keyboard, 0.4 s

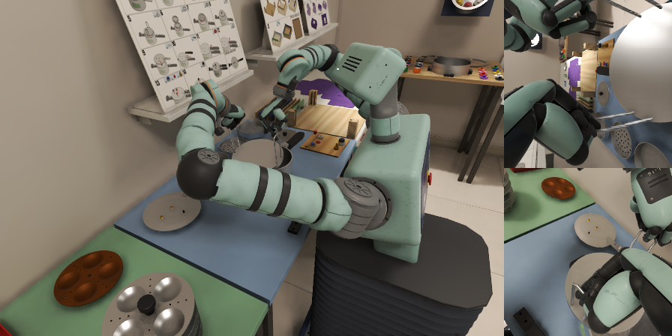R 50 407 756, 23 89 -40, -93 32 16, 0, tips 17 37 68, 14 40 105, 5 37 63. L -87 406 835, -26 84 48, -83 5 -55, 0, tips 18 -37 67, 14 -40 105, 5 -37 63. Base. Camera 685, -3 56 83, 100 5 0

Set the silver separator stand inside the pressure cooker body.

R> d14 f7 w31 i6 e9 l4 L> d15 f8 w35 e2
